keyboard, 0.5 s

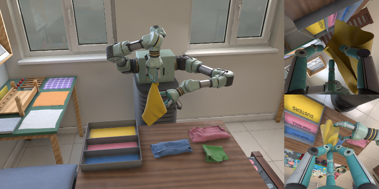R 61 579 1266, 0 100 0, 100 0 -2, 3, tips 0 -6 147, 0 8 146, -14 2 141. L 80 759 1296, -86 36 -35, 37 0 -93, 49, tips 0 33 147, 28 -16 147, -28 -16 147. Base. Camera 973, -1 47 88, 100 2 0

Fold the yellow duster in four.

R> z17 L> s1
